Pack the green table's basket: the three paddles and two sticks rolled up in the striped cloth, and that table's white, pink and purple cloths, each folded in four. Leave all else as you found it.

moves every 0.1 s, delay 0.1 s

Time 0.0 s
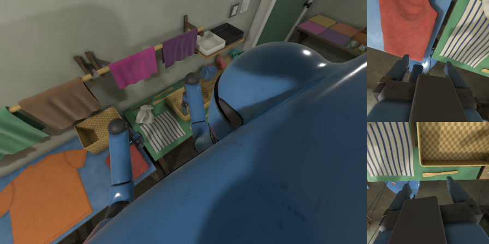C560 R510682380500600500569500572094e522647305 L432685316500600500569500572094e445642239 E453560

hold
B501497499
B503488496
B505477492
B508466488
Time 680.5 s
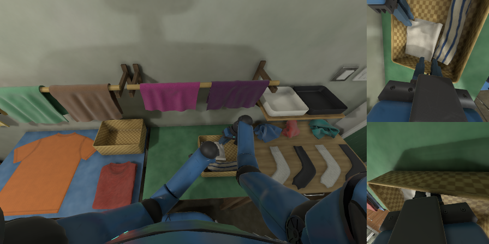C552 R562703364463593498593537506016e563640289 L537683334520592534503534406020e468647261 E497552

R504497499
R505497499500500500503
R505497499499500500503
R505496500500500500500
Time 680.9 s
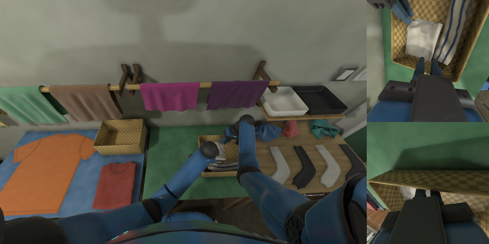C552 R564702364463593498593537506016e564640289 L537683334520592534503534406020e468647261 E497552

R504494499502499500500
R504492498503498500500
R504489497505496500500
R504488496506495500500
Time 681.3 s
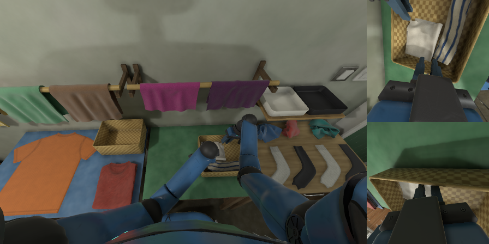C552 R566699364463593500593537510019e564641288 L537683334520592534503534406020e468647261 E497552

R504488496507494500500
R503488496507494500500
R502490497506495500500
R502492498505496499500
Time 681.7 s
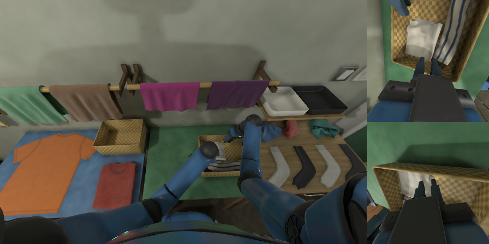C552 R567694362463593506591535520019e564643283 L537683334520592534503534406020e468647261 E497552

R501496498
hold
hold
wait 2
R500496498504497500503 L497498499501500501500
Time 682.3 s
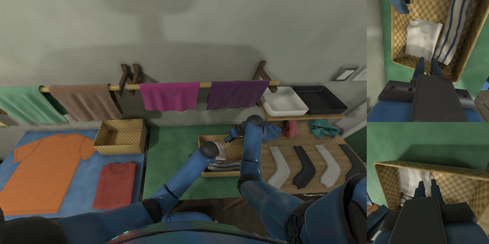C552 R568692361464593509591533525019e564644281 L537683334520592534503534406020e468647261 E497552

R499493495507494499504 L494495499502499501503
R498492492509493497500 L493493499503499501500
R498490491510492496506 L492493499503500501505
R498489490511491496500 L491493499503500502500
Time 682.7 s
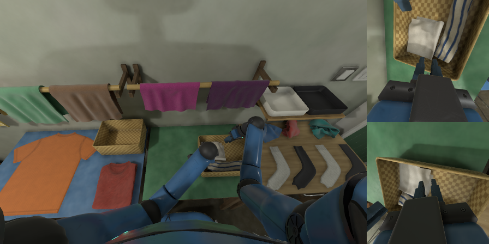C552 R568690359465593515590528534023e562647276 L535682334519591537503537407020e466648260 E497552

R498489490512490496500 L490492500504499502500
R498489490512489495500 L489491500504499502500
R498488490512489494503 L489491499504499502504
R497487490512490494500 L488490499504499502500
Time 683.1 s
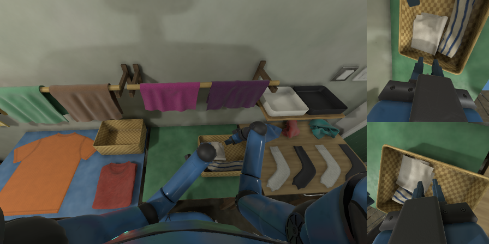C552 R567685355469591526584514552025e559650267 L530678334516589542503542409025e464649258 E497552

R496487491512490494500 L487490499504499502500
R496487492512490494500 L486490500505499502500
R496487493511490493504 L486490500505499502503
R494486494510490492500 L485489499504499502500
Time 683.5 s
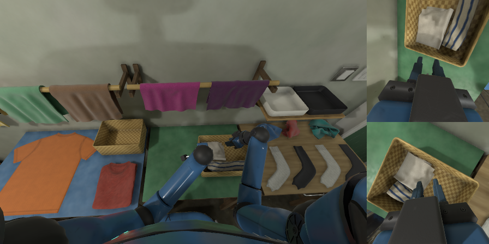C552 R565679351473588538576495565028e556652257 L525674334513587548503548412029e461650255 E497552

R492487494510490492500 L483489499504499502500
R490487493510490492500 L480488500504498503500
R487486493510490492500 L477488501504498503500
R484486494510490491500 L476488501505498503500
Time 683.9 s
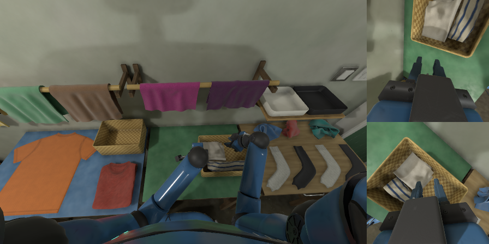C552 R562673348477585548563475574032e553653250 L517669333509584554503554416032e458652252 E497552

R482486494509490490503 L474487501505498503504
R480485494509490490500 L473487502505498503500
R479484495509491490505 L472486502505498503505
R478484495509491489500 L471485502505498503500
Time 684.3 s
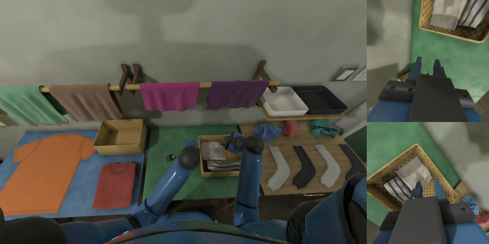C552 R554667346481580557545456577032e551654242 L505663334504580560503560420036e453653248 E497552

R477484495508492489506 L471485503505498503500
R476483496508493490500 L471484503505498503500
R476482496507493491500 L472483503505498502503
R476481497507494492500 L473483504505498501500
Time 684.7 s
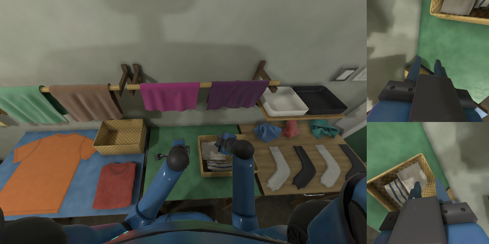C552 R545660344487576564529442576039e551653236 L494657335500576565502565424037e448653245 E497552

R476480498507495493504 L473482504505499501503
R474477500507496493500 L473479506505500501500
R472473503507497493503 L473476508506500501503
R469470506506497493500 L472473511506500501500
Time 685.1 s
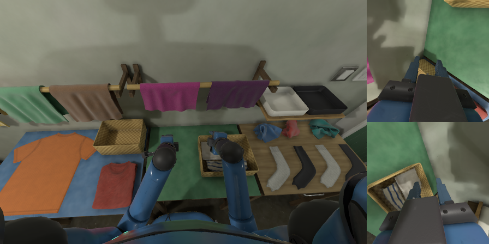C552 R533650343491569571513430570043e552653236 L480648338498570572502572430043e445654242 E497552

R466468508506497494503 L470470513506499501503
R466467509506498495500 L472470514506499500500
R469469509505498495500 L475472513506500500500
R475474507505498496500 L479477511505500501500
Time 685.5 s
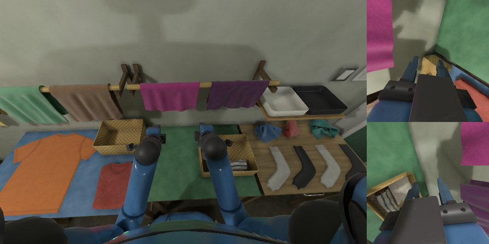C552 R518636346495563578503422563049e548653249 L468635343497563578502578437049e446653245 E497552

R482481505504499497500 L484482508
R490489503 L492490504502500500500
hold
hold
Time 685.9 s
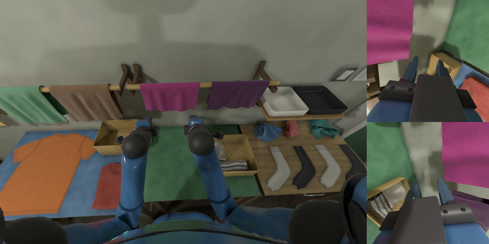C552 R510627349497559581498419559049e541652257 L461627347497559581502581441049e447653249 E497552

hold
hold
hold
hold
R500501500
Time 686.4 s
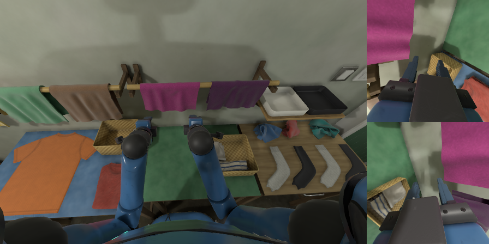C552 R510627349497559581498419559049e541652257 L461627347497558581502581442049e447653249 E497552

hold
R501500500
hold
hold
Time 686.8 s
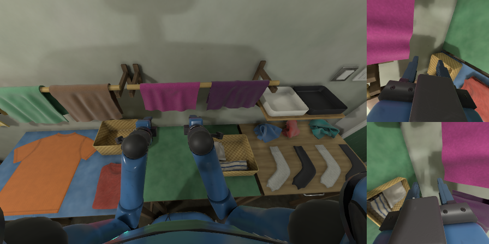C552 R510627349497559581498419559049e541652257 L461627347497558581502581442049e446653249 E497552

R500498500 L500498500
R500493500e500493500 L500493500e500493501
R500487500e500486499 L500486500e500486500
R500481500e500481500 L500481499e500481501
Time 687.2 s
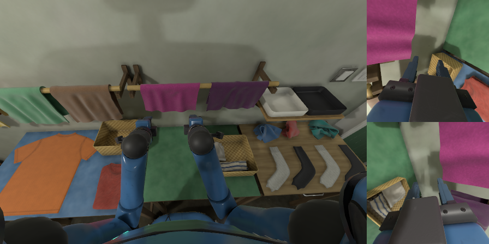C552 R510627349497559581498419559049e541653257 L461627347497558581502581442049e447654250 E497552

R500476499e498480503 L500476499e501480504
R500476499e498479503 L500476500e502479505
R500477500e498480502 L500478500e501480503
R500480501e500481500 L500481500e500481500
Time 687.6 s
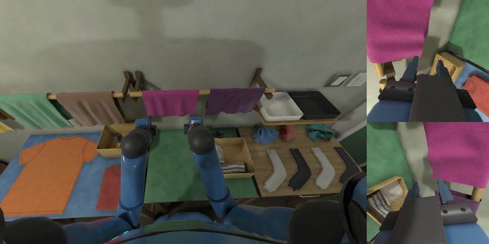C552 R510626349497559581498419559049e541653258 L461625347497558581502581442049e447654251 E497552

R500482500e500481499 L500482500e500481500
R500481499e500481500 L500481500e500481500
R500480500e500481500 L500481499e500480500
R500481500e500480499 L500481499e500480499
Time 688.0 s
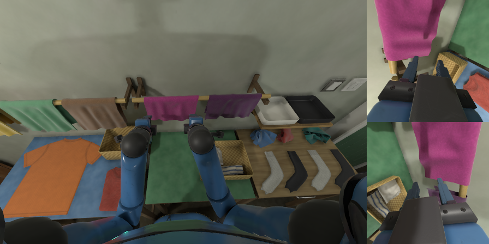C552 R510626349497559581498419559049e541653259 L461625347497558581502581442049e447654251 E497552

R500481500e501480499 L500481500e500480500
R500481500e500480499 L500481500e500480500
R500481500e500480500 L500481500e500480501
R500483500e501481498 L500482500e500481498
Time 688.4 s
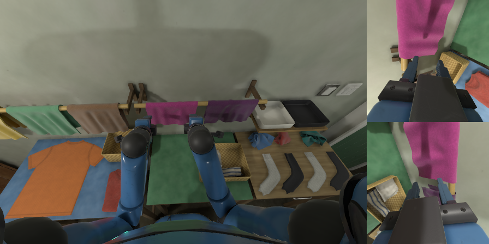C552 R510626349497559581498419559049e541653258 L461626347497558581502581442049e447654251 E497552

R500488500e503483495 L500488500e498482494
hold
R500499499 L500499499
hold
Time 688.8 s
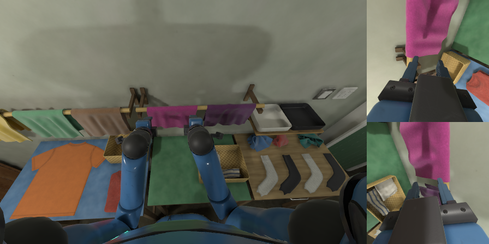C552 R510628349497559581498419559049e542652257 L461628347497559581502581442049e446653249 E497552

hold
hold
R500492501499500499503 L500492502498500500503
R500483502497500499505 L500483503497500500505
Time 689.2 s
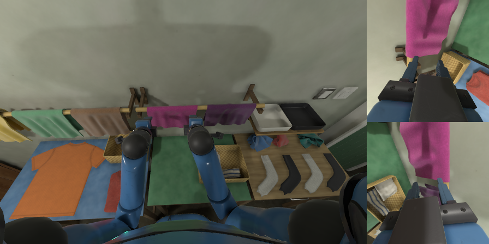C552 R510627349497559580498419559049e541652257 L461627347497559581502581441049e446653249 E497552

R500479504496500500500 L499479504496499500500
R500478506496500500500 L499478506495499500507
R499481507496500499500 L499482508495500499500
R499487508496500499504 L499487508496500499500
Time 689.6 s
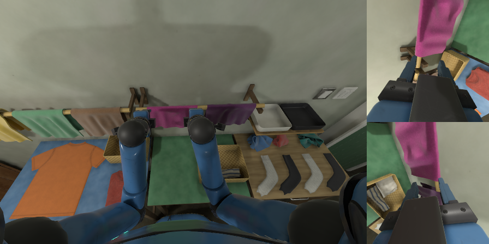C552 R510618351497563577498423563054e535649268 L461618349497564577503577436056e451650264 E497552

R499494510496500500500 L499494510496500500500
R500499513497500500500 L500500514496500500503
R500503517497500500500 L499503517497500500500
R499505520497500500500 L499504519497500500500
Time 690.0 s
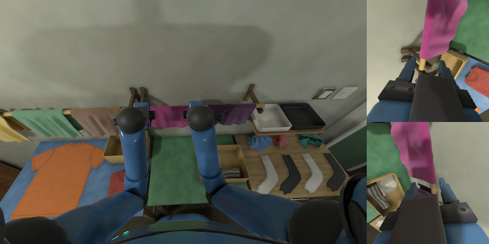C552 R510616357497568573497426568058e532645277 L460616355497568573503573432059e452646274 E497552

R499505518497500500500 L499505518497500500500
R499503514498500500503 L499504515
R500501507 L500501507
R500500501500500500500 L500499501500500500500
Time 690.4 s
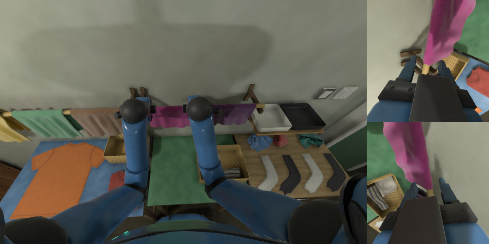C552 R509618364498571571497429571059e531643281 L460618362497571570503570429059e452644278 E497552

R500499498
L500499498
hold
hold
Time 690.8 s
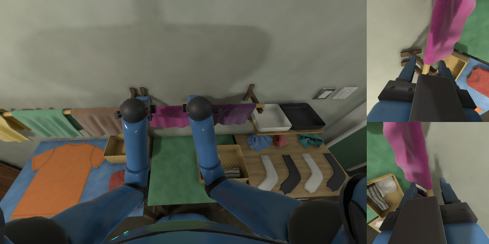C552 R509618364498571571497429571061e531642282 L460618362497571570503570429059e452644279 E497552

hold
R501503503500500500497 L500503503
R502506505500500500493 L501507505500500500497
R502508506 L501510507
